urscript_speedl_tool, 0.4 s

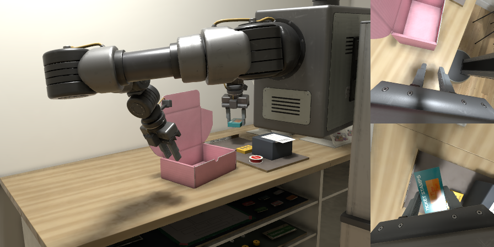R 215 377 1643, 6 98 16, 93 0 -37, 54. L -47 352 1108, 34 87 37, 74 0 -67, 30. Base. Camera 492, -1 23 97, 100 3 0

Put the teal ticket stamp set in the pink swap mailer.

speedl(in_tool([0.001, 0.003, -0.002, 0.00, 0.00, 0.00]), a=5) # right
rq_move(135) # right
speedl(in_tool([0.000, 0.000, 0.000, 0.00, 0.00, 0.00]), a=5) # left
rq_move(185) # left
set_base([0.000, 0.000, 0.000])
